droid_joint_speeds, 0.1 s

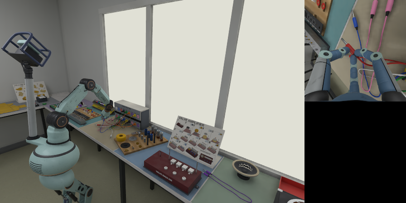R joints 11 41 95 -125 -45 -123, 563 29 75, 21 53 -82, -29 -77 -57, 12, tips 0 -24 147, 8 2 144, -9 0 144. Torso joints 284. Base. Camera -872 -1080 857, 89 33 -31, 35 -94 2

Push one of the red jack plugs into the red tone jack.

[0.02, -0.57, 0.60, 0.69, 0.94, 0.56, 1.00, 0.000, 0.000, 0.000, 0.000, 0.000, 0.000, 0.000, 0.000, 0.000, 0.000, 0.000, 0.000, 0.00]
